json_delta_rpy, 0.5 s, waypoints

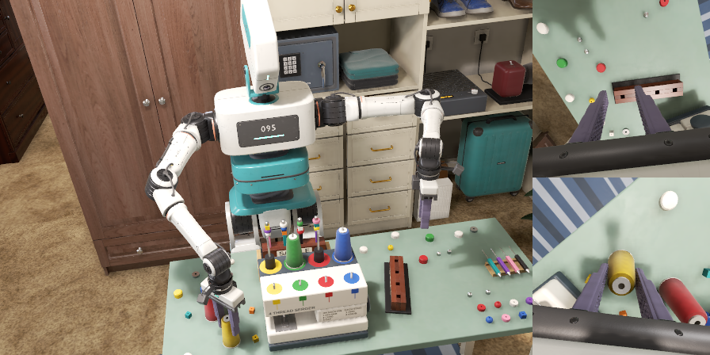R 572 -205 67, -1 0 -100, -71 -70 0, 44. L 400 447 232, 0 0 -100, 96 -27 0, 46. Base. Camera 1663 -105 1270, -84 5 -54, 11 99 -9

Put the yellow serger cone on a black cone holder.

{"right": {"position": {"x": 0.4, "y": -0.6, "z": 45.3}, "rotation": {"roll": 0.0, "pitch": 0.0, "yaw": -0.1}, "grip": 0.28}, "left": {"rotation": {"roll": 0.1, "pitch": 0.0, "yaw": -0.1}}}
